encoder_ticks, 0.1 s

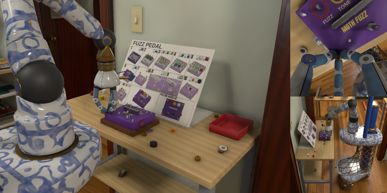R joints -80 36 -77 136 51 48 125, 359 79 58, 0 0 -100, -93 -37 0, 9, tips 0 -13 146, 11 6 145, -11 6 146. Torso joints 532. Base. Camera -272 -591 432, 74 58 -34, 62 -78 0
1137,2453,1172,3595,2624,2589,3468,9,0,-13,146,11,6,145,-11,6,146,532,0,0,2048

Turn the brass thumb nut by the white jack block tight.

1136,2454,1170,3594,2623,2591,3474,0,0,-6,141,4,2,141,-3,-2,140,532,0,0,2048
